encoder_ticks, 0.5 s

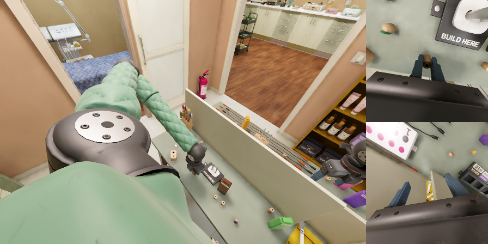R joints 96 34 -117 108 -92 66 -152, 717 -94 1082, -1 0 -100, 71 -71 0, 84. L joints 65 68 -121 130 42 -59 79, 389 332 859, 0 0 -100, 0 -100 0, 19. Torso joints 917. Base. Head 53 46. Camera 113 68 1676, 41 55 -72, 80 -60 -1
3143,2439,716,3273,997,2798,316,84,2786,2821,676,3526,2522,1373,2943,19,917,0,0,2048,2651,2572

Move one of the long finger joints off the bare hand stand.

3143,2439,716,3273,997,2798,316,84,2781,2816,675,3517,2518,1379,2946,0,917,0,0,2048,2650,2571
